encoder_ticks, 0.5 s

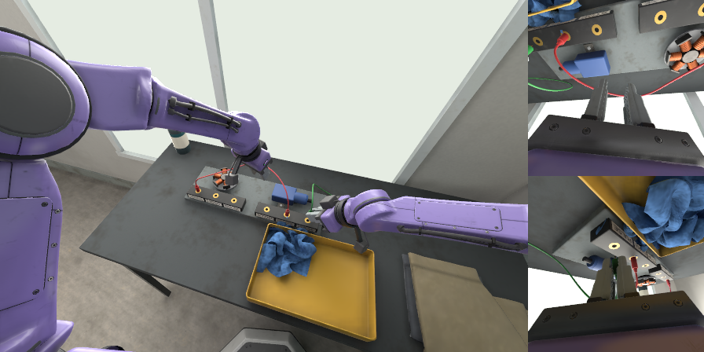R joints 109 57 51 127 -108 -39 46, 472 -117 809, 41 43 -81, -73 69 0, 10. L joints 140 -2 25 96 -10 -33 7, 565 47 882, 28 -19 -94, 57 82 0, 28. Torso joints 659. Base. Camera 128 5 1372, 65 4 -76, 7 -100 0
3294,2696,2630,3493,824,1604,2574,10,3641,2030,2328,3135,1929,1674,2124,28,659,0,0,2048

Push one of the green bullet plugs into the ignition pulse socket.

3255,2679,2629,3472,769,1623,2598,0,3642,2030,2328,3136,1929,1674,2124,28,659,0,0,2048
